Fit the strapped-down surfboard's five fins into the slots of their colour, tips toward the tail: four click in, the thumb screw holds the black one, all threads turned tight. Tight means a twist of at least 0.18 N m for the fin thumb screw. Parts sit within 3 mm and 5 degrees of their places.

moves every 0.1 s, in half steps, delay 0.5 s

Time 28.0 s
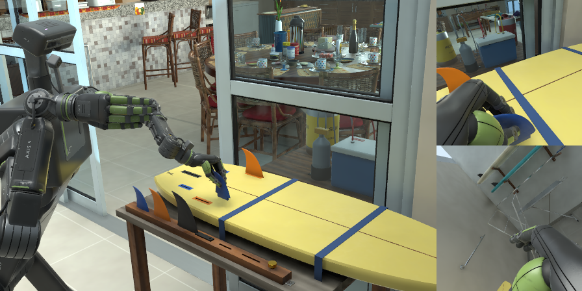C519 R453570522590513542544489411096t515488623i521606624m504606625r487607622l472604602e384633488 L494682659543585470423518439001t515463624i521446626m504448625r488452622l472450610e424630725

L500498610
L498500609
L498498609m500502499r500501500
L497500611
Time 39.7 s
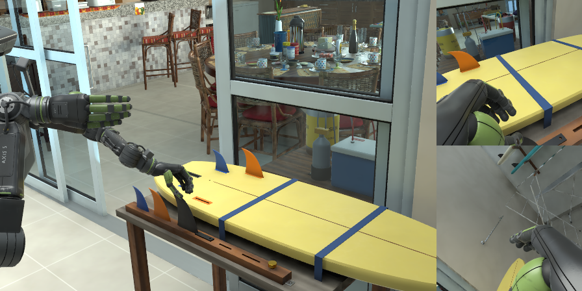C519 R436570529577513563564490424096t515488623i521606624m504606625r487607622l472604602e378632480 L463684639543585470423517438025t515473624i521433625m504433626r487433621l472431610e377638702

hold
hold
hold
L497496505
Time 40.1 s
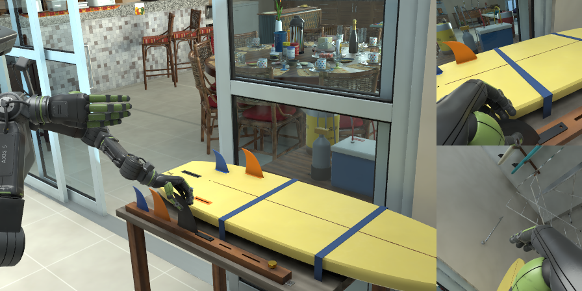C519 R436570529577513563564489424096t515488623i521606624m504606625r487607622l472604602e378632480 L462693639543585470423517439025t515473624i521433625m504433626r487433621l472431610e376643699

L499496506
hold
L498498504
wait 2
L496508503t500495500i500504500m500506500r500505500l501506500
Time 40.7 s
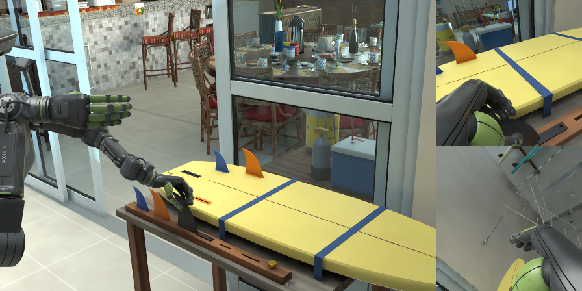C519 R436570529577513563564490424096t515488623i521606624m504606625r487607622l472604602e378633480 L462693639543585470423517439025t515473624i521433625m504433626r487433621l472431610e376643699

L495516502
L495518502t500495500i500505500m500506500l500506500
L497514501t500496500i500505500m500506500r500505500l500506500
Lt500496500i500505500m500506500r500505500l500506500
L497500501t500496500i500505500m500506500r500505500l500506500
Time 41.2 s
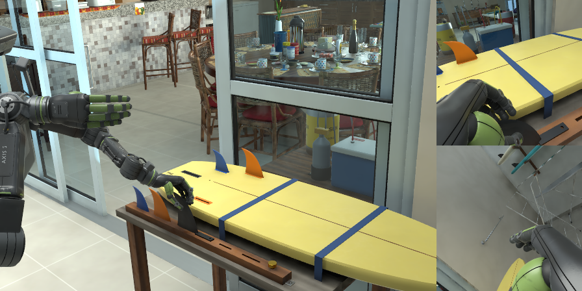C519 R436570529577513563564490424096t515488623i521606624m504606625r487607622l472604602e378633480 L462693639543585470423517439025t515473624i521433625m504434626r487433621l472431610e376643699

Lt500496500i500505500m500506499r500505500l500506500
Lt500496500i500505500m500505499r500505500
Lt500495500i500505500r500505500
L499498502t500499500i500502500m500501500r500507500l500503499
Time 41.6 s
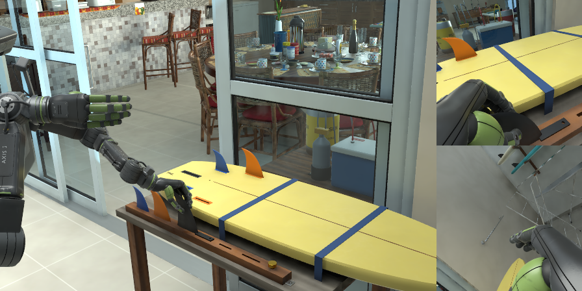C519 R436570529577513563564490424096t515488623i521606624m504606625r487607622l472604602e378633480 L462697639543585470423517439012t515467624i521439625m504442626r487439621l472440610e375645699

L499494502t500494497i500503498m500501499l500503499
L499478502501500498500t501488495i499506497m500503498
L501456503t501485494i499507497m500504498e508478511
L499430506e509466518
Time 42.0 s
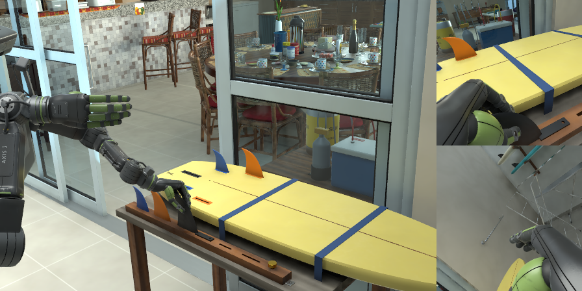C519 R436570529577513563564490424096t515488623i521606624m504606625r487607622l472604602e378633480 L462697639543585470423517439003t515464625i521445626m504448625r487445622l472446610e375645699

L495414513t501487496e505460525
L496410534i500508497e494454538
L497422559e480452548
L497446584r501503499e463458555
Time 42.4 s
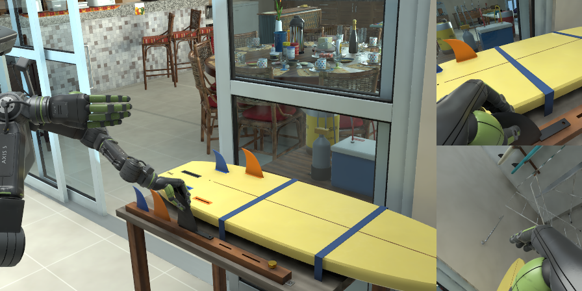C519 R436570529577513563564490424096t515488623i521606624m504606625r487607622l472604602e378633480 L462694640544585470423518439001t515462624i521445625m504448625r487451622l472449609e375644699

L498472600e451466556
L496486608e446468553
L497492611
L496496608
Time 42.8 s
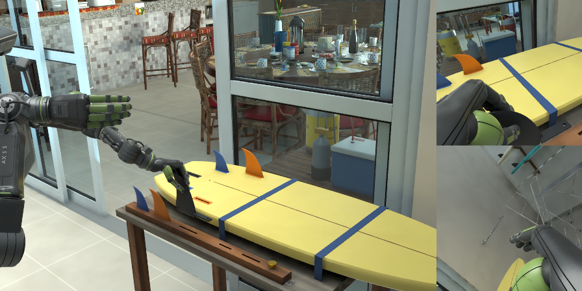C519 R436570529577513563564490424096t515488623i521606624m504606625r487607622l472604602e378633480 L462677644544585470423518439000t515462624i521445625m504448625r487451622l472449609e376636704

L496498608
L496496608
L498494609e460470525
L496494608
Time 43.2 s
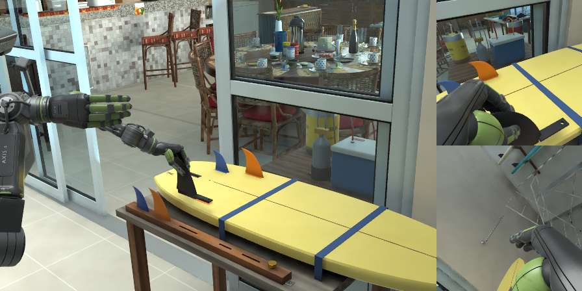C519 R436570529577513563564489424096t515488623i521606624m504606625r487607622l472604602e378633480 L462672666544585470423518439000t515462624i521445625m504448625r488452622l472449609e367628716

L496494608
L497496606
L497494606
L496496604500500500500
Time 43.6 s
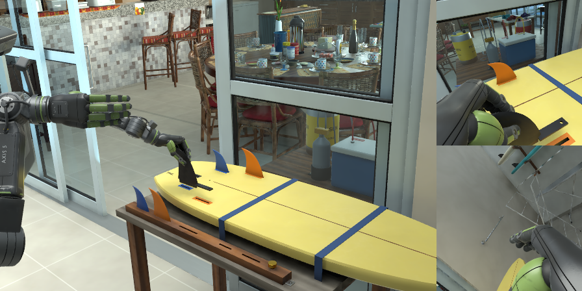C519 R436570529577513563564489424096t515488623i521606624m504606625r487607622l472604602e378633480 L462672689544585470423518439000t515462624i521445625m504448625r488452622l472449609e355623724

L497496597
L497498580
L498502557e507486499
L498506530
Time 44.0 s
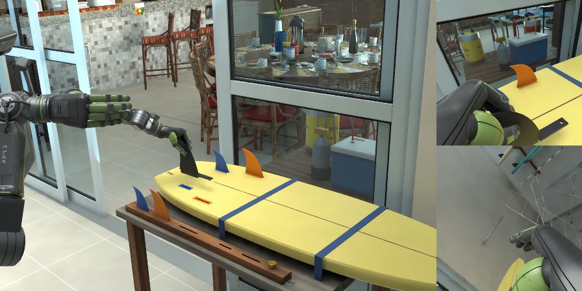C519 R436570529577513563564489424096t515488623i521606624m504606625r487607622l472604602e378633480 L462671712544585470423518439000t515462624i521445625m504448625r488452622l472449609e348618727

L497506514
L498508504
L497510501
hold
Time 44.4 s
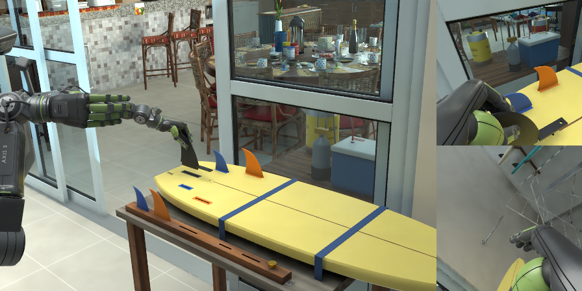C519 R436570529577513563564489424096t515488623i521606624m504606625r487607622l472604602e378633480 L462671731544585470423518439000t515462624i521445625m504448625r488452622l472449609e347615728

hold
hold
hold
L499498497
